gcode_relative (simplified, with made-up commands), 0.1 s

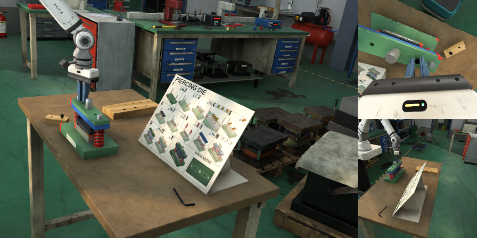R 581 -86 156, 0 0 -100, -52 85 0, 12. Base. Camera 224 -1428 652, 47 80 -37, 88 -46 11

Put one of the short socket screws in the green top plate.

G91 G1 X0.0 Y0.0 Z0.0 A0.0 B0.0 C-12.3 S0.0
